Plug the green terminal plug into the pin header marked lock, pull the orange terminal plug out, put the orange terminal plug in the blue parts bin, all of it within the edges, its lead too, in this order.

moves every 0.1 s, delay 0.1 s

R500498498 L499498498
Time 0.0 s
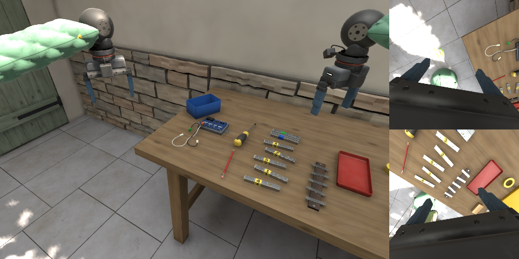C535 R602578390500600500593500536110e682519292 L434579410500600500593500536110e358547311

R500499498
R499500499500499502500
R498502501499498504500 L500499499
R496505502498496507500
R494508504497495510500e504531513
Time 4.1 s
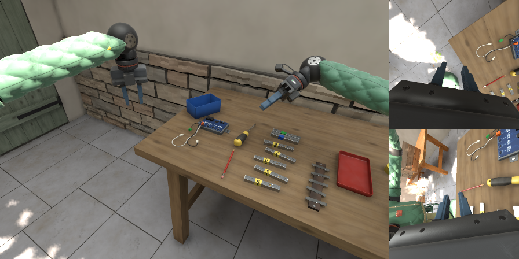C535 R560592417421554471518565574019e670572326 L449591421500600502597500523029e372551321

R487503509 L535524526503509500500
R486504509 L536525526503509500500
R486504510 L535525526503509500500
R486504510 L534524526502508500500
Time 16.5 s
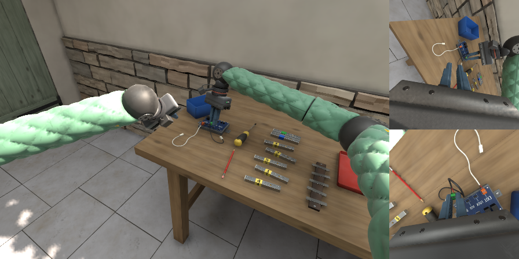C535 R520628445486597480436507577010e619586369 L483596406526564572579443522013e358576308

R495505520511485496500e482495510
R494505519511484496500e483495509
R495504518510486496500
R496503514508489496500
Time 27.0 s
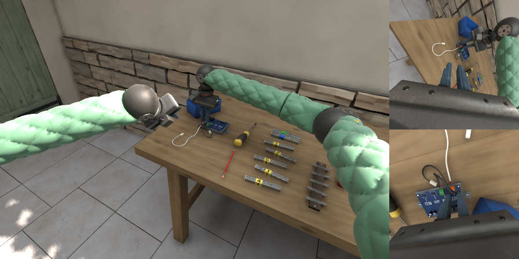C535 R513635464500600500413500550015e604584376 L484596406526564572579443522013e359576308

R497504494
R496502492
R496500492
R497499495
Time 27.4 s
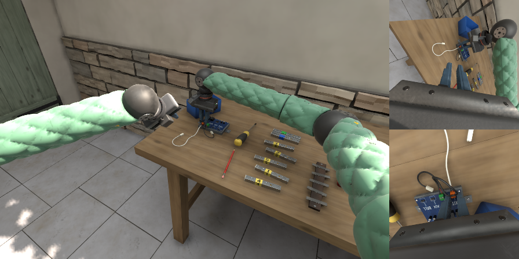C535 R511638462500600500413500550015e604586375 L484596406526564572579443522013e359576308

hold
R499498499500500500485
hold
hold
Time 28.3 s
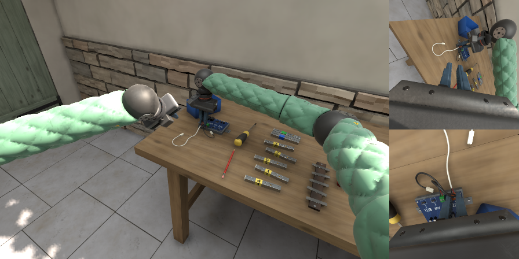C535 R511638461500600500413500550010e604586375 L484596406526564572579443522013e359576308

R499486499
R499484499
R496486500500500500500
R493486503
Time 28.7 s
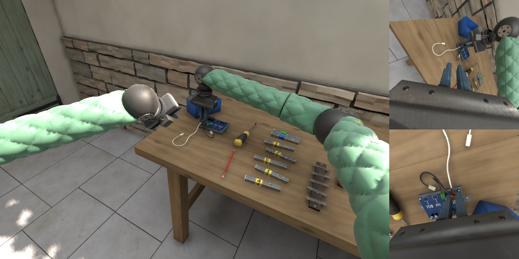C535 R511634461500600500413500550010e605585375 L484596406526564572579443522013e358576308

R489481506
R487475507500501500500
R487471507500502500500
R490468506500504500500e479487509
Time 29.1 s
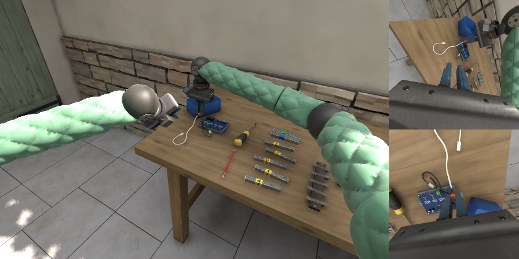C535 R506626464499600499414500551010e600582377 L484596406526564572579443522013e359576308

R494462506501507500500e483483508
R499458505501510500500
R502451505500514500500
R503446506500516500500
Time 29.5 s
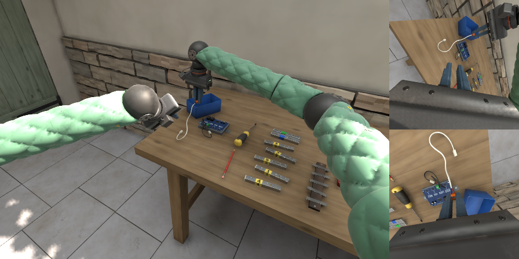C535 R505607467499600500423499563010e595573380 L484596406526564572579443522013e359576308

R503443506500517500500
R503443506500517500500
R506446508500518500500e483473506
R510449511500518499500e483467506
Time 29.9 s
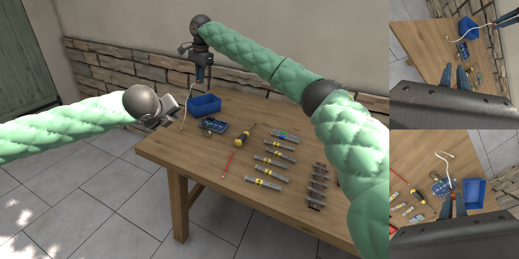C535 R506587470499600500438499578010e593566382 L484596406526564572579443522013e359576308

R516459517500519499500e485467504 Le502504501
R520471522500519500500e483475504
R524482527501519500500
R526491528501518500500
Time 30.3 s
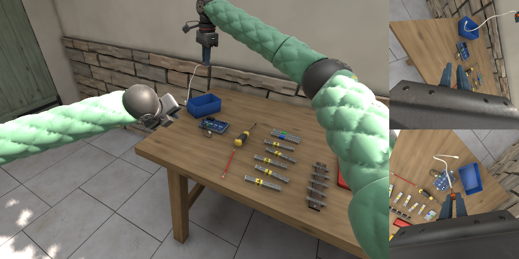C535 R513572479499600500462500593010e590552383 L484596406526564572579443522013e359576308

R526496528501516500500
R525497526501515500500
R521498521501512499500
R516499516500510499500
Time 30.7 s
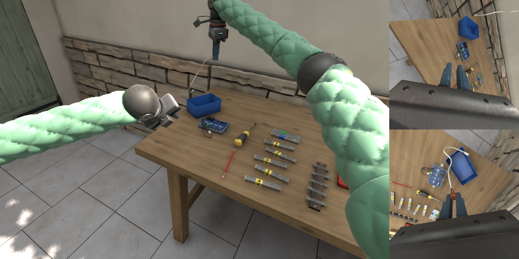C535 R525571492499600500487500599010e584548383 L484596406526564572579443522013e359576308

R511499511500507500500
R508498508501505500500
R504498503
hold
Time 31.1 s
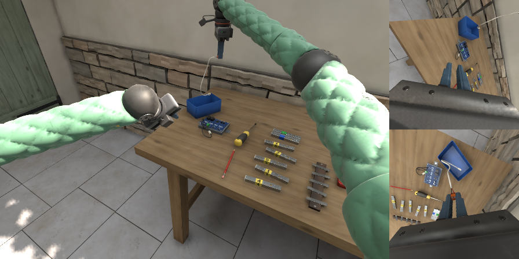C535 R529571496499600500494500600010e581547384 L484596406526564572579443522013e359576308

hold
hold
hold
hold
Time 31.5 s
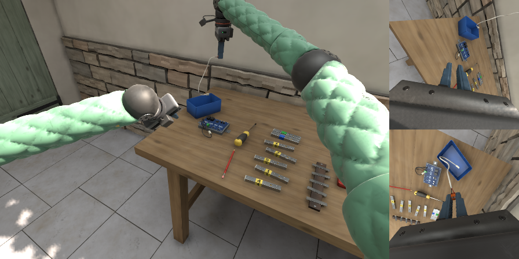C535 R529571497500600501494499600010e581547384 L484596406526564572579443522013e359576308

R498498498
hold
hold
hold
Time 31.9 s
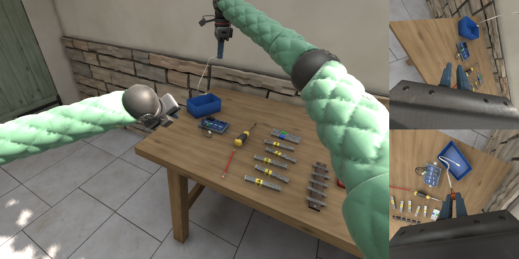C535 R529571497500600501494499600010e581547384 L484596406526564572579443522013e359576308

hold
hold
hold
hold
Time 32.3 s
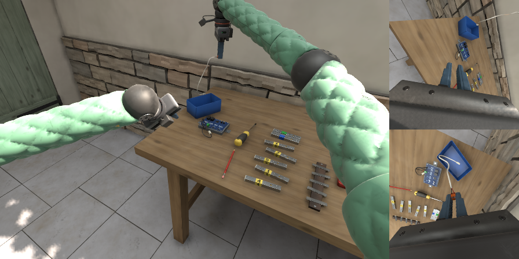C535 R529571497500600501494499600010e581547384 L484596406526564572579443522013e359576308

hold
hold
hold
hold
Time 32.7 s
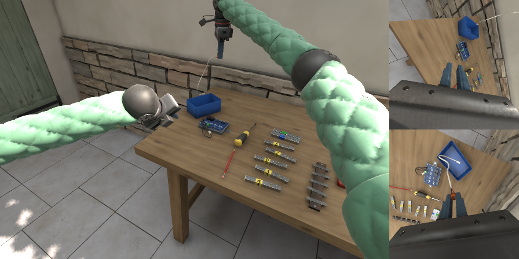C535 R529571497500600501494499600010e581547384 L484596406526564572579443522013e359576308

hold
hold
hold
hold
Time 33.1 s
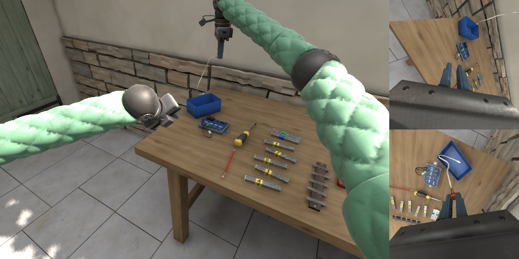C535 R529571497500600501494499600010e581547384 L484596406526564572579443522013e359576308

hold
R499506497500501500500
R499514497
R499524497e492512502
